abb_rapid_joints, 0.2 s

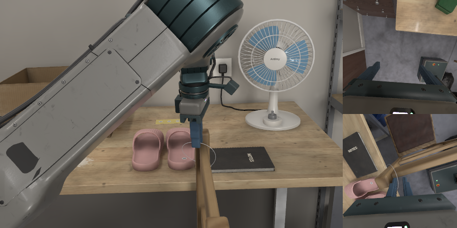R joints -21 131 91 129 -63 107, 547 -567 173, 10 -3 -99, -96 26 -10, 15. L joints -25 130 60 135 -86 -23, 526 709 270, 0 0 -100, 0 -100 0, 110. Torso joints 578. Camera -278 -533 536, 94 3 -33, 1 -100 -4
T_ROB_R: MoveAbsJ [-20.8,130.7,90.9,128.5,-63.0,107.0], vmax, fine, tool0;
T_ROB_R: g_MoveTo 15.0;
T_ROB_L: MoveAbsJ [-24.5,129.7,59.6,135.4,-86.2,-23.0], vmax, fine, tool0;
T_ROB_L: g_MoveTo 110.0;
Set_torso [578.4];

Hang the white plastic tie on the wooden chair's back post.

T_ROB_R: MoveAbsJ [-20.8,130.7,90.8,128.6,-63.1,106.9], vmax, fine, tool0;
